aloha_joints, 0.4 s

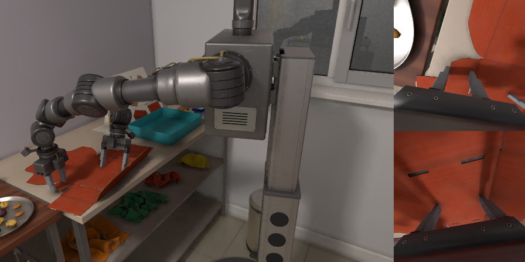R joints 66 15 -84 77 -60 -11 60, 544 -5 18, 5 43 -90, -99 12 0, 90. L joints 84 -1 -136 33 -51 37 -48, 675 167 29, -1 -9 -100, -13 -99 9, 45. Torso joints 820. Base. Camera -32 982 649, 20 -89 -40, -98 -22 -1
[1.464, -0.020, -2.380, 0.568, -0.898, 0.645, -0.842, 0.41, 1.146, 0.256, -1.468, 1.343, -1.044, -0.189, 1.045, 0.82, 0.820, 0.000, 0.000, 0.000]

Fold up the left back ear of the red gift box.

[1.408, -0.046, -2.457, 0.457, -0.834, 0.739, -0.841, 0.40, 1.126, 0.239, -1.486, 1.298, -1.020, -0.190, 1.013, 0.82, 0.818, 0.000, 0.000, -0.001]
